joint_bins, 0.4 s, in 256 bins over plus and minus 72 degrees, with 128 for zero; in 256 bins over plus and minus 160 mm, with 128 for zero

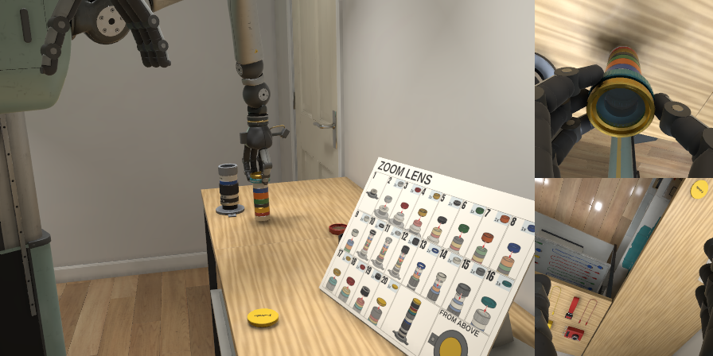R joints 135 -2 -116 82 -71 48 81, 515 46 1348, 0 0 -100, 0 100 0, 126, tips 0 -75 145, 23 74 147, 0 74 147, -23 74 147. L joints -23 115 -88 101 22 13 -101, 29 681 986, 0 -1 -100, 96 -29 0, 49, tips 0 32 144, 23 -25 146, 0 -35 146, -23 -27 146. Torso joints 920. Base. Camera 1231 -270 1363, -75 61 -24, 64 77 -5

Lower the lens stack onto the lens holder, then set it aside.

128 128 128 128 128 128 128 255 128 128 128 128 128 128 128 128 128 128 128 128 128 127 128 127 128 128 128 69 128 128 128 128 128 128 128 128 128 128 128 128 128 128 128 128
